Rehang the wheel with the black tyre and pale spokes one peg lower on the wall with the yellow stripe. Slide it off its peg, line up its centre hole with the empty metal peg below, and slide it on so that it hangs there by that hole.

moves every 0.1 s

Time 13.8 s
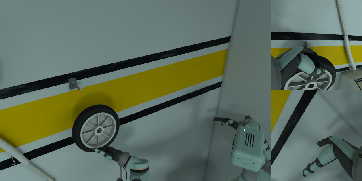C528 R630715554401491486484525596081t513490603i518589604m503590605e703769496 L458665436423440479542476412036t513480604i518431605m504431605e502689354

L501536505
L500530506500500500500
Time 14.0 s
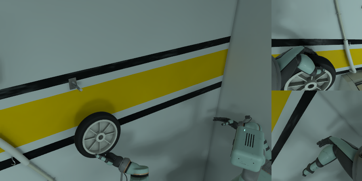C528 R630715554401491486484525596081t513490603i518589604m503590605e703769496 L458674438423439479542476413036t513480604i518431605m504431605e500690355

L499523508
L498513508
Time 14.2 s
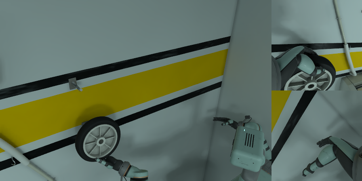C528 R630715554401491486484525596081t513490603i518589604m503590605e704769496 L457680439423439480542476413036t513480604i518431605m504431605e498693357

L497504507
L498499504
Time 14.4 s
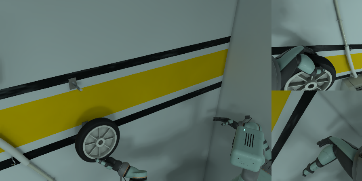C528 R630716554401491486484525595081t513490603i518589604m503590605e704769496 L456682441423439480542476413036t513480604i518431605m504431605e496695359

L500497501
hold
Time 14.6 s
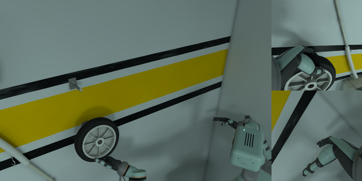C528 R630716554401491486484525595081t513490603i518589604m503590605e704769496 L456682442423439480542476413036t513480604i518431605m504431605e496696359

hold
hold
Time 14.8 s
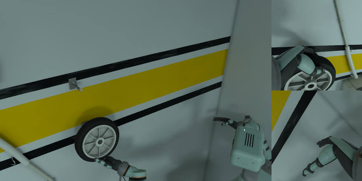C528 R630715554401491486484525596081t513490603i518589604m503590605e704769496 L456682442423439480542476413036t513480604i518431605m504431605e496696359

L501497499
L500497501
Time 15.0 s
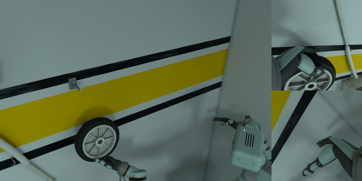C528 R630715554401491486484525596081t513490603i518589604m503590605e703769496 L456682442423439480542476413036t513480604i518431605m504431605e496696359

L498498503
L497498505
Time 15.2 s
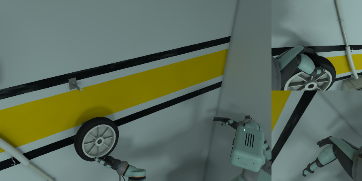C528 R630715554401491486484525596081t513490603i518589604m503590605e703769496 L455682443423439480542476413036t513480604i518431605m504431605e495696360

L496498507
L496498508
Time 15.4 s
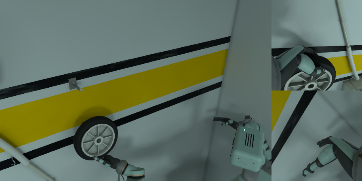C528 R630715554401491486484525596081t513490603i518589604m503590605e703769496 L454682445423439479542476413036t513480604i518431605m504431605e493698362

L496499508
L495499507
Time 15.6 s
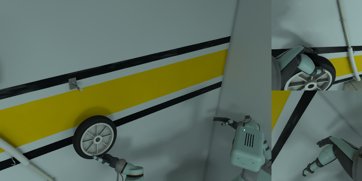C528 R630716554401491486484525595081t513490603i518589604m503590605e703769496 L453683447423439479542476413036t513480604i518431605m504431605e492700364

L495498507
L496497508
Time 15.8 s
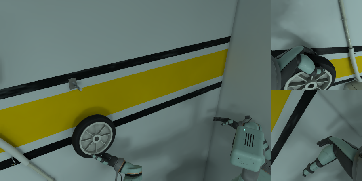C528 R630716554401491486484525595081t513490603i518589604m503590605e704769496 L451683448423439479542476413036t513480604i518431605m504431605e491702366

L496497508
L496497508
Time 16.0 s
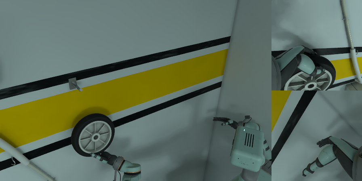C528 R630716554401491486484525596081t513490603i518589604m503590605e704769496 L450683451423439479542476413036t513480604i518431605m504431605e489703368

L496498507
L496498507
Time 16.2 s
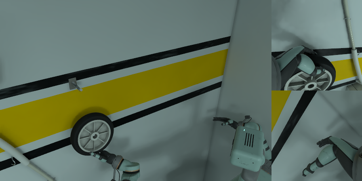C528 R630715554401491486484525595081t513490603i518589604m503590605e704769496 L449683453423439479542476413036t513480604i518431605m504431605e488705370

L495498508
L495499508e497502509
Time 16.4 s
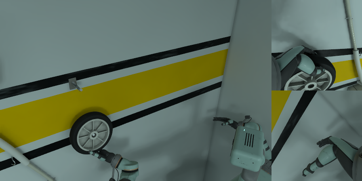C528 R630715554401491486484525596081t513490603i518589604m503590605e704769496 L447684455423439479542476413036t513480604i518431605m504431605e487706372

L495499508501500500500
L495499509502501501500
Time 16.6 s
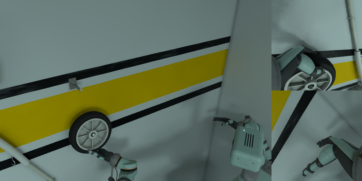C528 R630715554401491486484525596081t513490603i518589604m503590605e704770496 L446684457423439479542477412036t513480604i518431605m504431605e487706374

L495498510503501502500
L495499509504500502500
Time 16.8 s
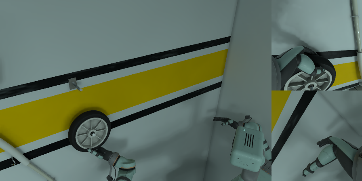C528 R630715554401491486484525596081t513490603i518589604m503590605e704770496 L444684460424438478542479412036t513480604i518431605m504431605e486708377

L495499508504500501500
L497500506503500501500
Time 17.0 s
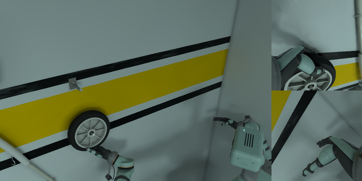C528 R630715554401491486484525596081t513490603i518589604m503590605e704770496 L443685462425438476543482411036t513480604i518431605m504431605e485710379

L499501503502500501500
L500502500
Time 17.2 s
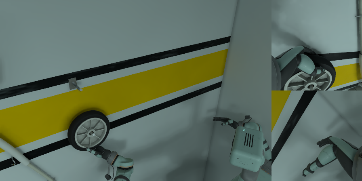C528 R630715554401491486484525595081t513490603i518589604m503590605e704770496 L442686463426438476543483411036t513480604i518431605m504431605e485711381

L501499498501500500500
hold
